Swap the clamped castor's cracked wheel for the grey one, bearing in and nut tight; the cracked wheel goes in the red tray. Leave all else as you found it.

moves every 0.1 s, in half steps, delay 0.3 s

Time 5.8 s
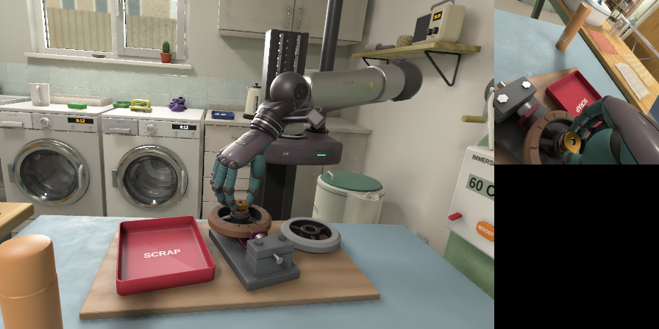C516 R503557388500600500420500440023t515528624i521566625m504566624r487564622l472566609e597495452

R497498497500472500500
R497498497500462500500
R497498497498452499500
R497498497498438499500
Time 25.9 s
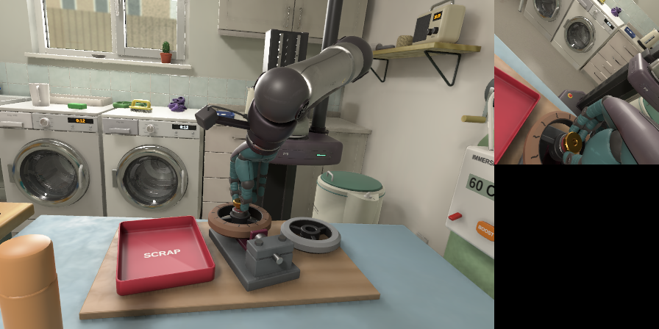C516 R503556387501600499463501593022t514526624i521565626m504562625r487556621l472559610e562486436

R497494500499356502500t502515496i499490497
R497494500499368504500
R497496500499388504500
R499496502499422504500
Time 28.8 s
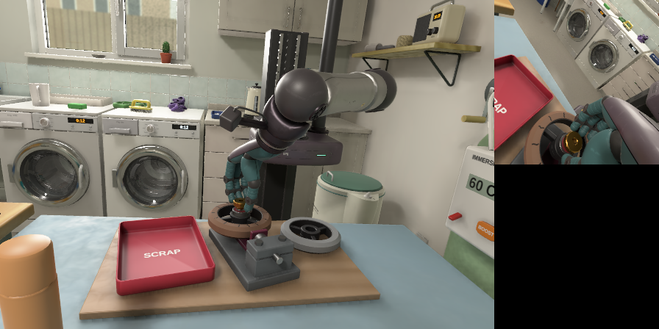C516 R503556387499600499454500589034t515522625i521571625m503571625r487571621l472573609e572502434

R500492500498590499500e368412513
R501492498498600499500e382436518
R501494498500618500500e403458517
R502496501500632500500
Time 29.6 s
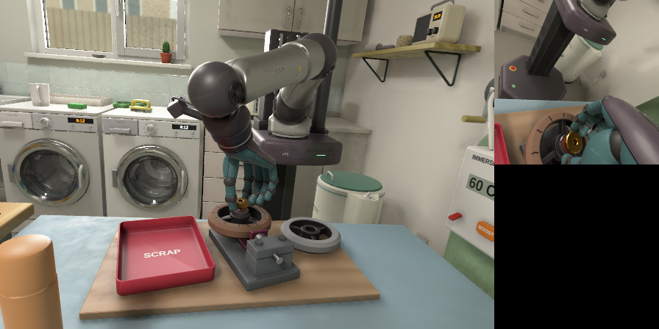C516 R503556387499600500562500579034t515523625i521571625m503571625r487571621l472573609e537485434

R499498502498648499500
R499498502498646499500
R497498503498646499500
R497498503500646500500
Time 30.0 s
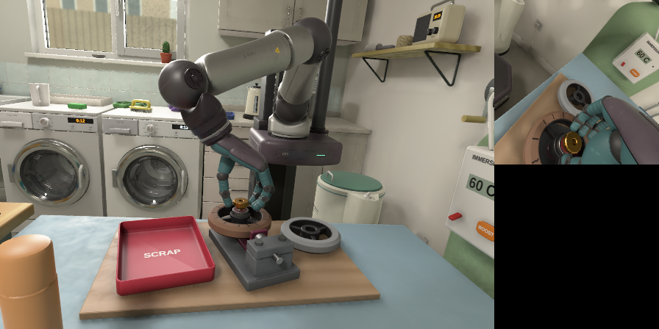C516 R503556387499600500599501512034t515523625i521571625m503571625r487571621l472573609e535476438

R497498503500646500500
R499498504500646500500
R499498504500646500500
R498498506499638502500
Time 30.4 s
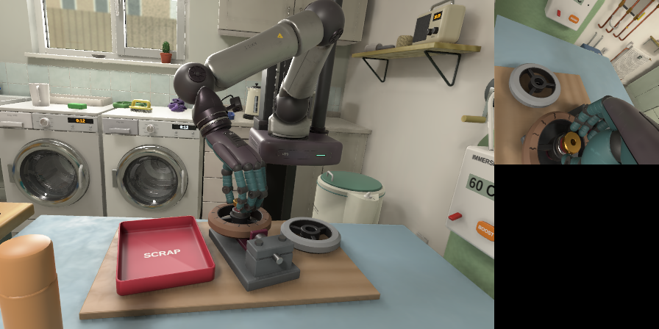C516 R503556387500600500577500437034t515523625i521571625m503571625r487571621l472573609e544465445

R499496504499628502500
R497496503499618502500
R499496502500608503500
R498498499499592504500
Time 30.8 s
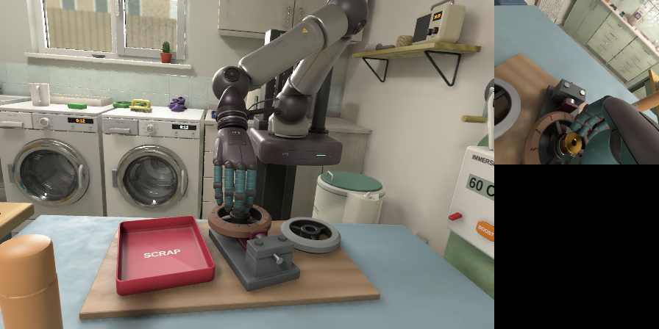C516 R503556387501600501509501400034t515523625i521571625m503572625r487571621l472573609e560459454

R500496497499564504500
hold
R500496500
R499498502
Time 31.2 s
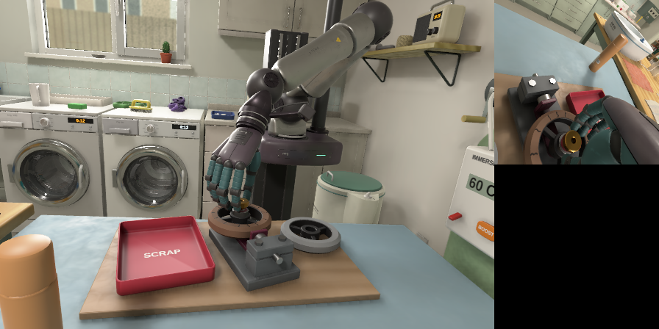C516 R503556388501600501450502414034t515523625i521571625m503572625r487571621l472573609e577464457

hold
hold
Rt500506500i500496500m501495500r500496500l501494500
R499500502500496500500
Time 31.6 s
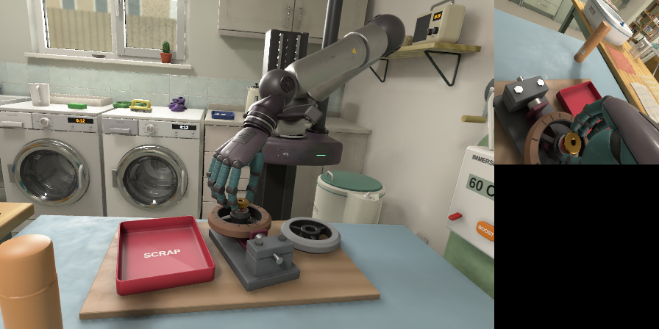C516 R503556387500600500437500422034t515523625i521571625m503572625r487571621l472573609e584469457

R499500502500492500500t500506500i500495500m500495500r500496500l500495500
R499500502500482500500t500500499i500495500m500495500r500496500l500495500
R499500502500462500500i499500500m500495500r500496500
R499500502500438500500i500501500m500495500r500496500l500496500
R499500502498412499500t500505499i500497499m500500499r500494500l500496500e377426505
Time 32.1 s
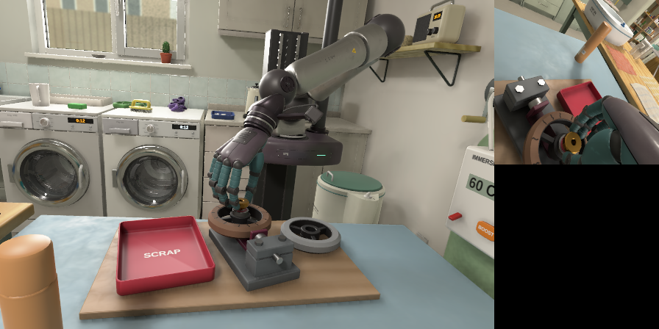C516 R503556387500600500438500421026t515526625i521567625m504567625r487567621l473568609e583469457

R500498500498392499500t500510499i500494499m500499499e362438498
R501496498498376499500t501512498i500492499m500498499
R501496498497366500500t501512497i500491498m500497499
R500496500497358500500t502513497m500496499
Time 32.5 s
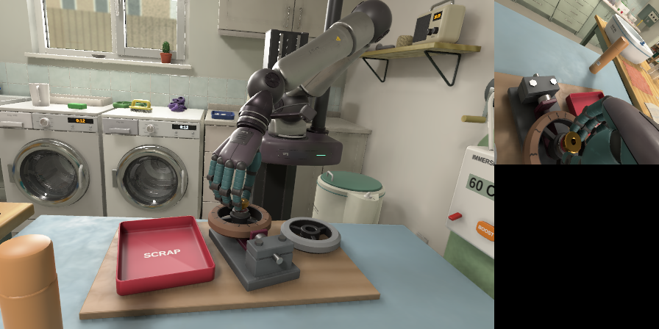C516 R503556387500600501462501407024t515526624i521567626m504563626r487562621l472562609e572460458

R502496501497356497500t502514496
R500496503500354497500m500498499
R500496503500354497500t502515496
R502498504500354497500
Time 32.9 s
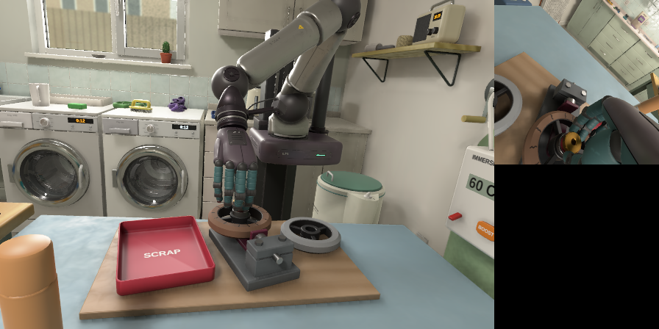C516 R503556387499600501531501405022t515527624i521565626m504562625r487559621l472561609e552457454

R500498506500356497500
R500498506501356498500
R500498506501356498500
R499498504501356498500
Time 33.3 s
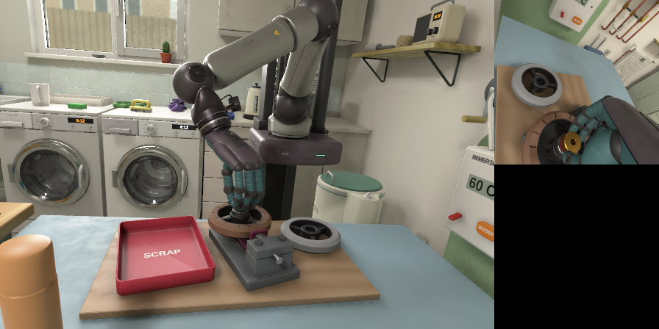C516 R503556387499600500590501456022t515527624i521565626m504562625r487559621l472561609e538465445

R499496504501356498500
R499498504500356500500
R499498504502356501500
R499498504502356501500
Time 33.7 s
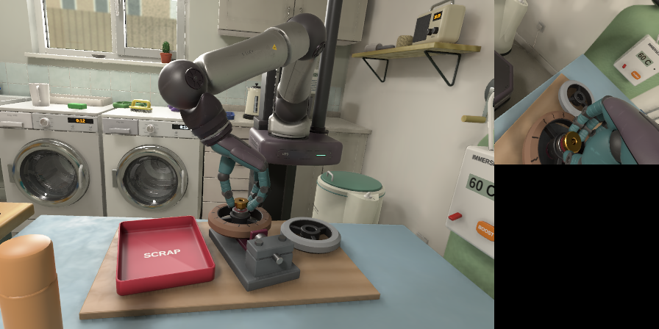C516 R503556387500600500594500534022t515528624i521566626m503563625r487559621l472561609e532477438

R499498504502356501500e603516493
R499498504502356501500e638518502
R497498503502354501500e666524513
R497498503502354501500e678530529
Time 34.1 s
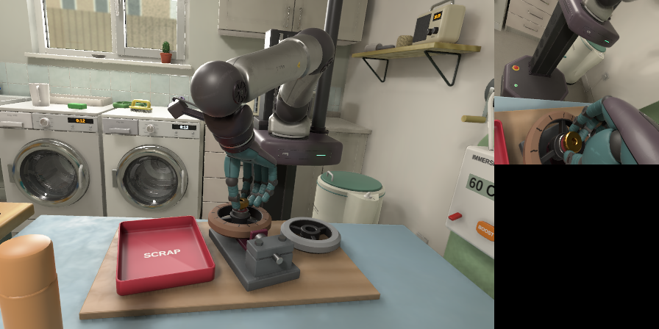C516 R503556387500600499542501591022t514528624i521566626m503563625r487559621l472561609e538484434

R497496503502354501500t504513496i499491497e682538543
R496496502502354501500e674546554
R497496500500354503500e662552563
R496494499499354502500e632524571
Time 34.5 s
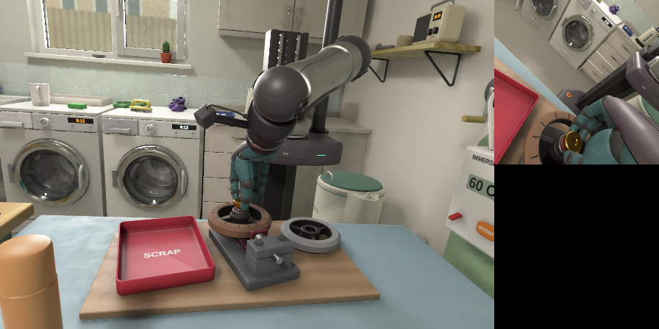C516 R503556387501600499465501594021t514528624i521566626m503563625r487559621l472561609e561486436

R496494499497354503500
R496494499497366503500
R497496500499386504500
R497496500499420504500
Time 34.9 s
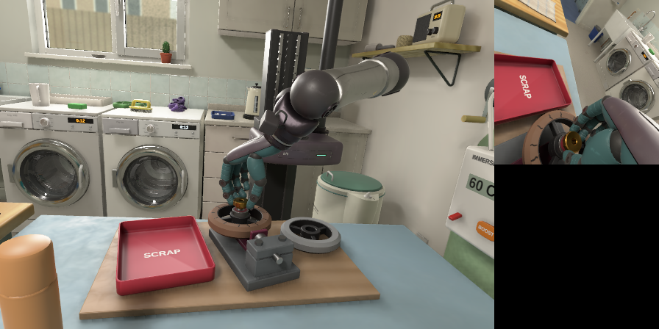C516 R503556387502600500409501541022t516528624i521566625m503563625r487559621l472561609e586492445

R497496500499454504500
R498496499499478502500
R498496499
hold
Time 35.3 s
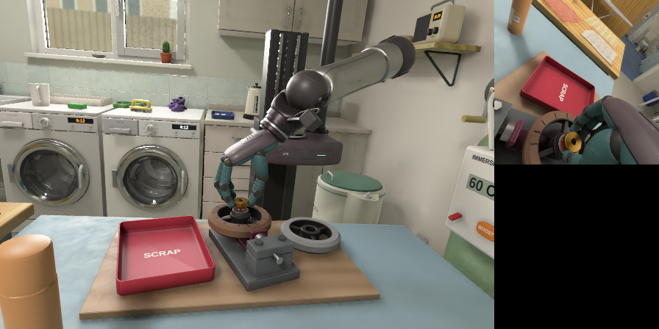C516 R503556388501600501403501477022t516527624i521566625m503563625r487559621l472561609e591480455

hold
R499500502t501514497i500491498m501499500
hold
hold
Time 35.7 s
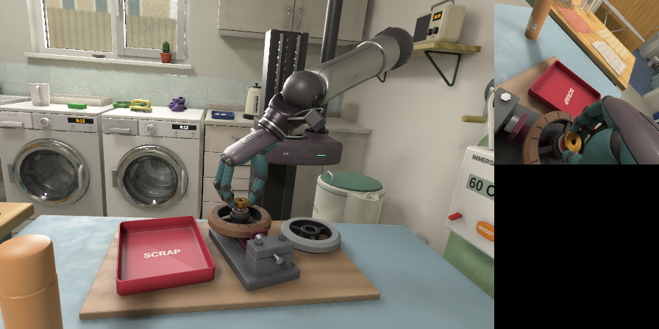C516 R503556388500600500406500467022t516527624i521566625m503562625r487559621l472561609e590476456

hold
hold
hold
hold
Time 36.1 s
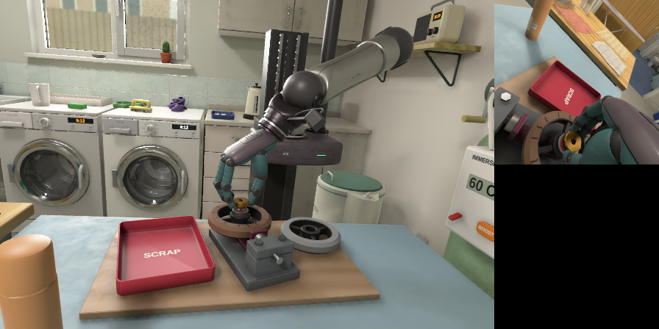C516 R503556388500600500406500467022t515528624i521566626m504563625r487559621l472561609e590476456

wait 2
R497498500500506500500t501508498i500494499
R498496499500518500500t500501500i500499500m500499500
R498496499500540500500t500498500i500502500m500502500r500502500l500502500
R498498499500564500500t500497500i500504500m500504500r500504500l500504500
R498498499500594500500t501496500i500506500m500507500r500510500l500509500
R499498502500620500500t501496500i500503500r500510500l500510500
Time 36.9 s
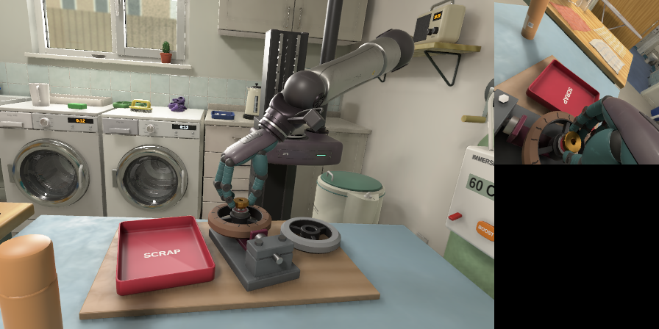C516 R503556388500600500404500472024t515526624i521566626m504563625r487559621l472561609e590477456

R497500503500638500500t500498500r500508500l500508500
R499500504500646500500
R498500506502648501500t500501500
R498498506503644500500
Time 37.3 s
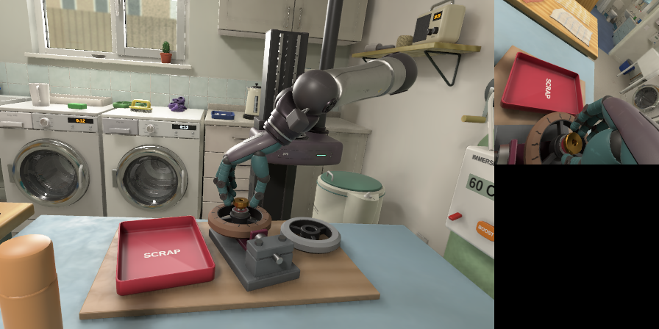C516 R503555387500600500403501522034t515522624i521572626m504570625r487569621l472571609e592491449

R499498504503630500500
R499498504501614498500
R499498504501600498500e383464474
R497500503500594497500e370422492
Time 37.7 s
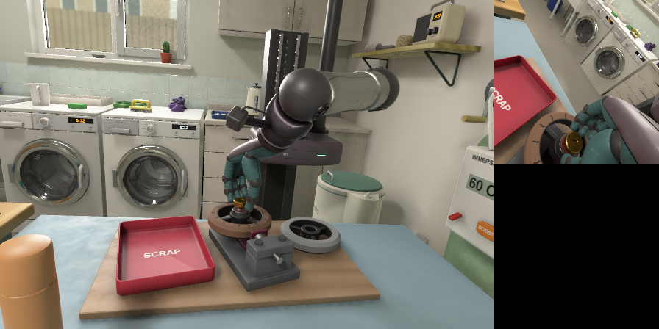C516 R503556387499600499448500585034t515522624i521571626m504571625r487572621l472573609e577501436

R499496502500592497500e360400507
R500492500498590499500e365412513
R500492500500600500500e382438518
R503494500500616500500
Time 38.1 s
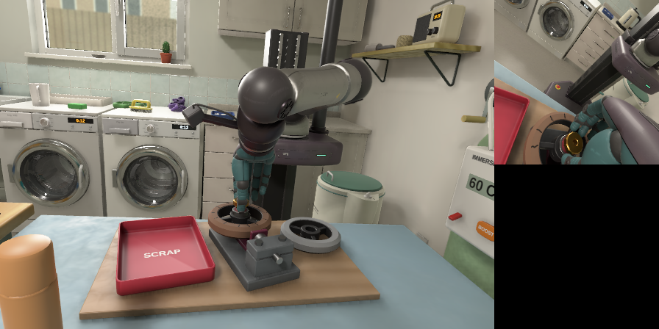C516 R503557387499600500501500600033t515523624i521571626m504571625r487572621l472573609e558498431

R502496501498632499500
R502496501498642499500
R502496501498646499500
R500498500500648497500
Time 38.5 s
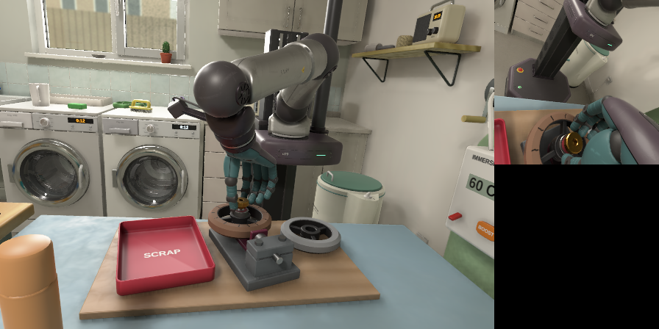C516 R503556387499600500555500584033t515523624i521571626m504571625r487572621l472573609e539486433

R500498500500648497500
R499498502498650499500
R499498502500648500500
R499498502500648500500
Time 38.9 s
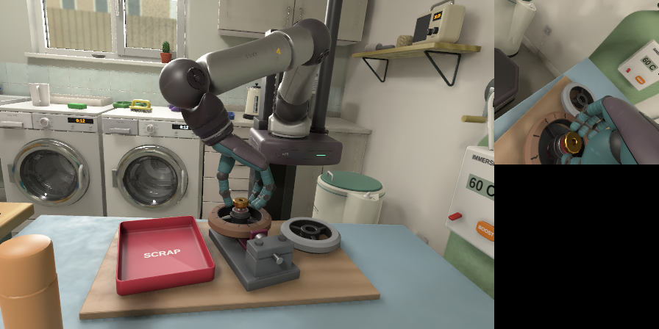C516 R503556387500600500598500520033t515523624i521571626m504571625r487572621l472573609e535478437

R497498503500648500500
R497498503500648500500
R498498506499648502500
R498498506499648502500
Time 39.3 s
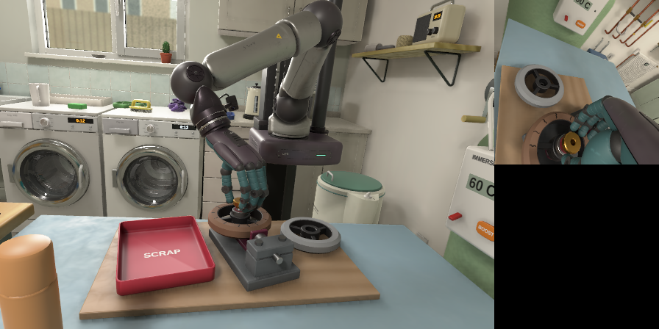C516 R503556387500600501582500443033t515523624i521571626m504571625r487572621l472573609e541467444

R498498506499638502500
R499498504499620502500
R499496502497588503500
R499496502497552503500
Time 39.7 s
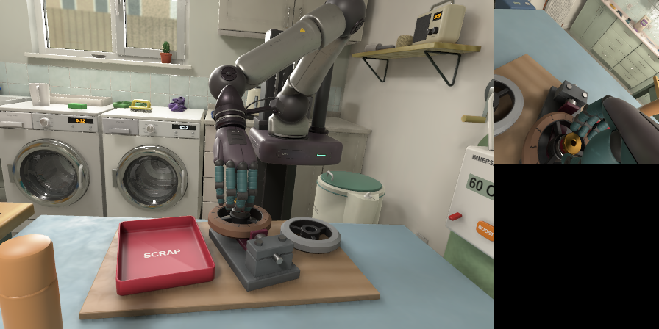C516 R503556387501600501515501401033t515523624i521571626m504571625r487572621l472573609e556459453

hold
hold
hold
hold
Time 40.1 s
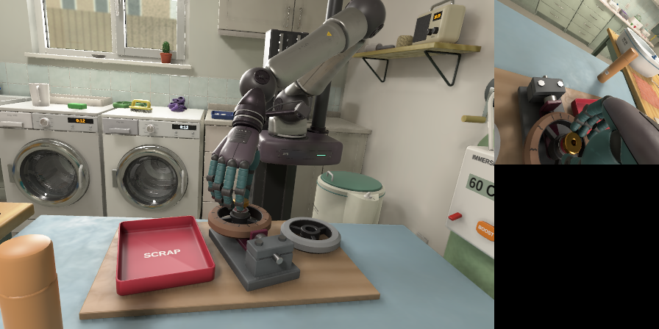C516 R503555387500600500468500405033t515523624i521571626m504571625r487572621l472573609e570460458

R500500500500500500500
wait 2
Rt500505500i500493500m500495500r500496500l500495500
R499498502500496500500
R499498502500492500500t500505500i500493500m500495500r500496500l500495500
R499498502500482500500t500499500i500495500m500495500r500496500l500495500
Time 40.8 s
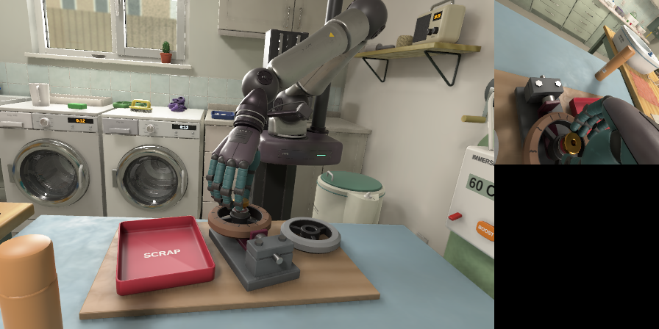C516 R503556387500600500466500406033t515523624i521571626m504571625r487572621l472573609e571460458

R499500502500460500500i500498499m500495500r500496500l500495500
R499500502500436500500m500494500r500496500l500495500
R500500503500406500500t500505499i500494499m500499499r500491500l500494500
R502498501500380500500t500511498i499491499m500499499
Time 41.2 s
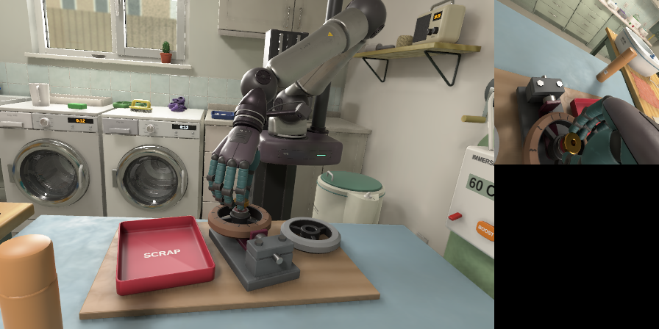C516 R503555387500600500470500405025t515525625i521565626m504564626r487567621l472567609e570460458

R500498503498364499500t501515496i499489497m500498498
R500498503500356497500t502516496i499489496m500496498
R499498504500354497500i500488496l501499500
R499498504500354497500
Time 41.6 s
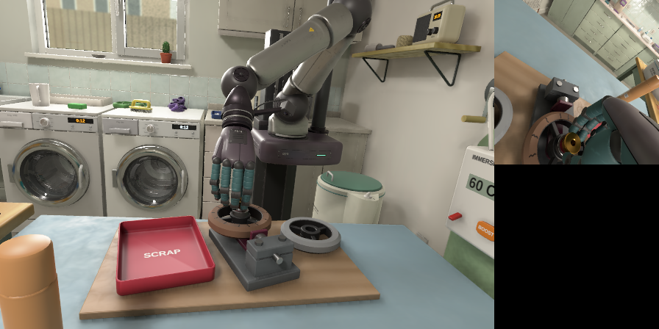C516 R503556387499600501513501401023t515525624i521564626m504562625r487558621l472560609e559458455

R499498504500354497500t502516496
R499498504501354498500m500497499
R498498506501354498500
R498500506501354498500
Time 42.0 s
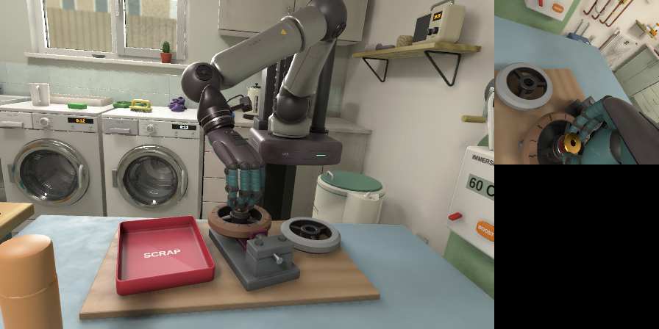C516 R503556387499600500580501440022t515526624i522564626m504561625r487556621l473558609e543465446

R498500506501354498500
R497500503500354500500
R497498503500354500500
R497498503502354501500
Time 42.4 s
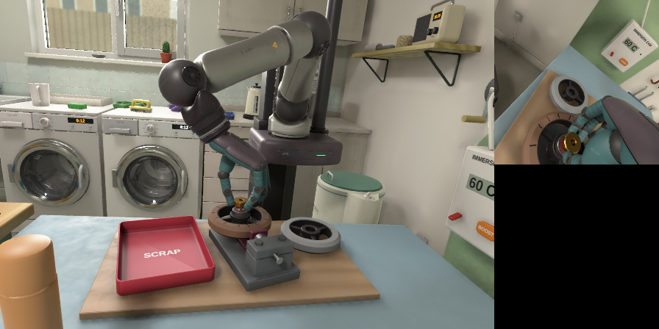C516 R503556387500600500599500516021t514527624i522564626m503562625r487556621l473558609e534476438

R499500502502354501500
R499500502502354501500t505515496m501496499e602510501
R499500502502352501500e638514508
R499500502502352501500e666522518
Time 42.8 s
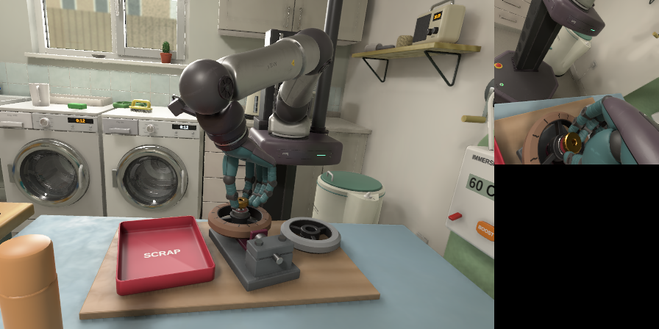C516 R503556387500600499557500582021t513527624i522564626m503562625r487556621l473558609e537484434

R497500500502352501500e683534533
R497500500500352500500e684542547
R497498500499352502500e676550559
R497496500499352502500e658548567
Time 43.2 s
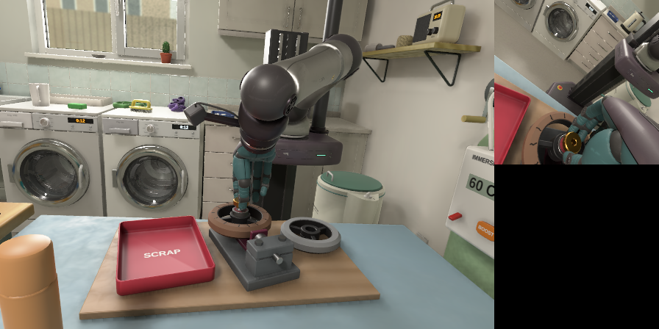C516 R503556388501600500481500598021t515527624i522564626m504562625r487556621l473558609e555486435

R497494497497352503500e625510575
R497494497497354503500
R498494499495370503500
R500494500495392503500
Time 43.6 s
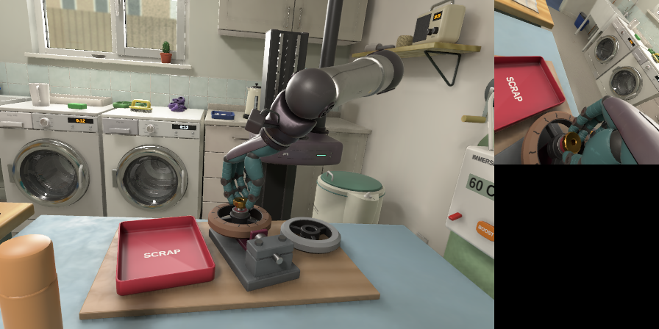C516 R503556388502600501416501554021t516527624i522564626m504561625r487556621l473558609e582492442

R500494500497428503500
hold
Ri498486496m500497499
hold
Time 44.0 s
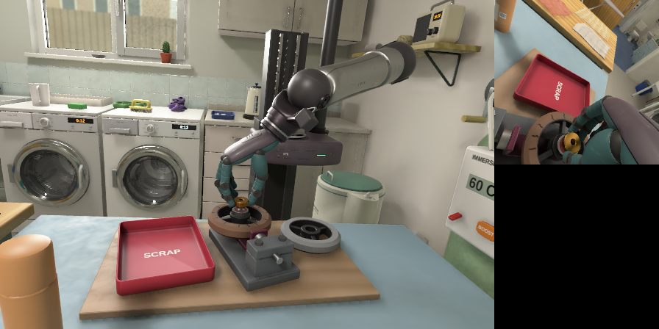C516 R503555387501600501401501484021t515527624i522564626m504562625r487556621l473558609e591482453

hold
hold
hold
R499488502e503490500
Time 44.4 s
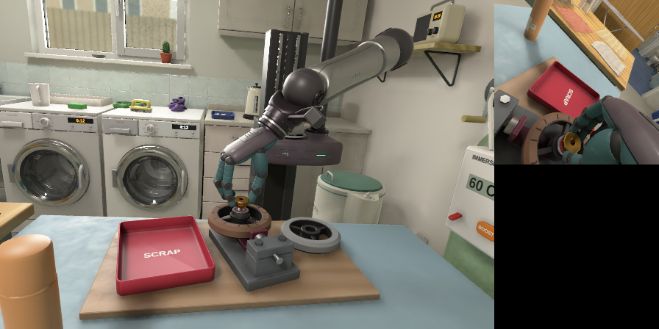C516 R503555387500600501405500468021t516527624i521564626m504562625r487556621l473558609e590477456

R499472502e501474498
R499452502e502456501
R497440503e500446503
R497434503m500499500e500442503
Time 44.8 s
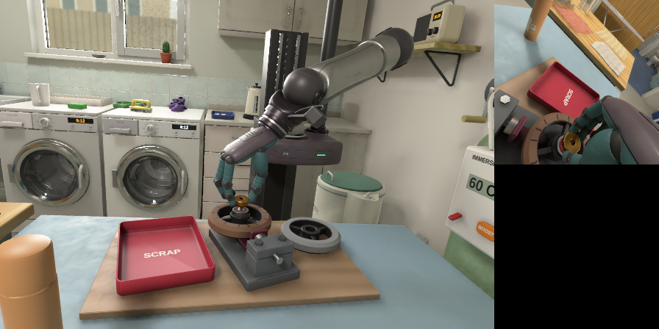C516 R503554387500600501405500468021t516527624i521564626m504561625r487556621l473558609e590476456

R499438502e502442501
R499448502e500446497
Rt501515497e501464496
hold
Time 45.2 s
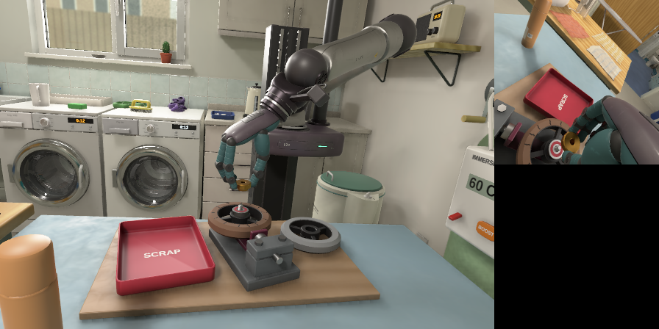C516 R503545387500600501405500468021t516527624i521564626m504561625r487556621l473558609e590469457

hold
hold
hold
R511506496498516499500
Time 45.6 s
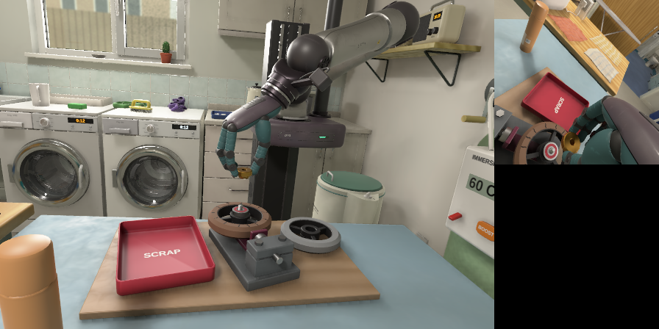C516 R503540387500600501405500468021t516526625i521564626m504561625r487556621l473558609e590462456

R525514492498536499500
R534522487500562500500
R537524487500582500500
R534524487499596502500
R533524489499604502500
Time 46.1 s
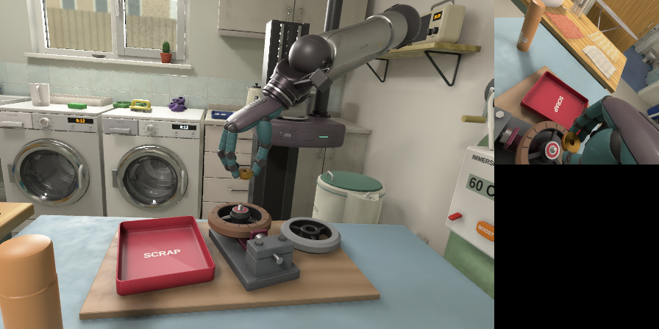C516 R504541387500600500403500474021t516526625i521564626m504561625r487556621l473558609e592465455

R535524490500606500500
R535520490500608500500
R538518490501608498500
R538514490501608498500t501515496m500499500
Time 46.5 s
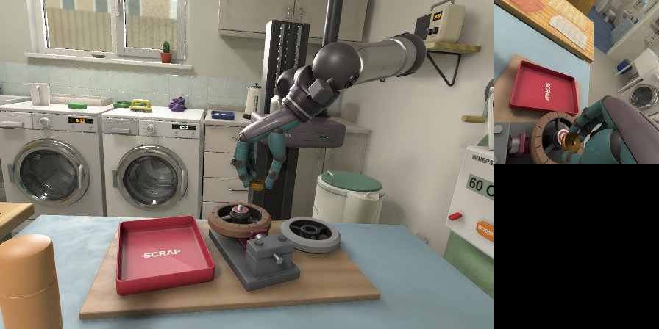C516 R510545384500600499402500522021t516526625i521564626m504561625r487556621l473558609e594482449

R539510488501606498500
R539506488501606498500
R536502489501600498500e396488458
R533500489500594497500e388452468
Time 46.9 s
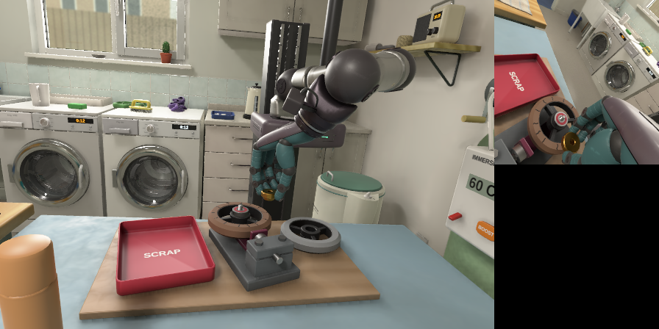C516 R516548382499600499431500572021t515526625i521564626m504561626r487556621l473558609e584490440

R533496489500592497500e378426480
R536492486498594499500e376424488
R540490484498598499500e390442493
R543490484498602499500e418460498
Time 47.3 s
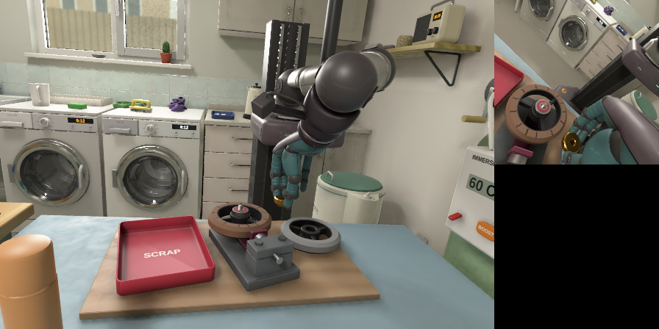C516 R523550380499600501480499598021t515527625i521564626m504561626r487556621l473558609e569490433

R544494485498606499500e448468503
R543496487498608499500
R547498485498604499500
R554500483498594499500
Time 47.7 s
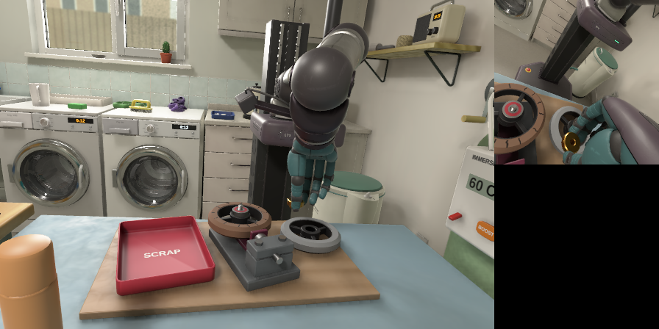C516 R529550378499600500531500595021t515527625i521564626m504561626r487556621l473558609e552479431

R562514480498576499500
R566538478500548500500
R559568480
R544598485
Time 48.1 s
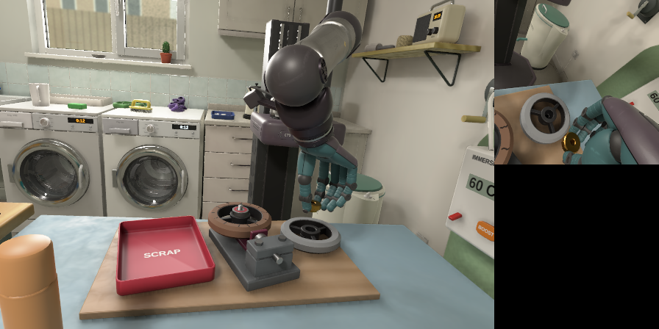C516 R536550375499600500577501563021t515527625i521564626m504561626r487556621l473558609e549474432

R526608491498502499500
R513600498
R504578501
R500552503
